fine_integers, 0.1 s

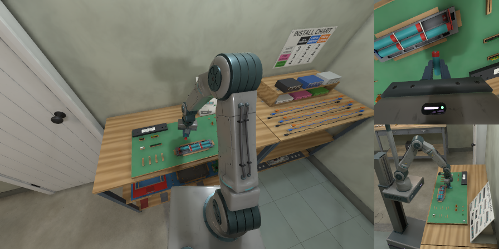R 480 147 79, 1 10 -100, 0 100 10, 17. Base. Camera 2 148 720, 66 -1 -75, -2 -100 0
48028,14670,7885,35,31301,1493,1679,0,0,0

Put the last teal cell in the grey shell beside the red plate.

44430,15134,8181,5526,30539,2247,0,-2,1,-3
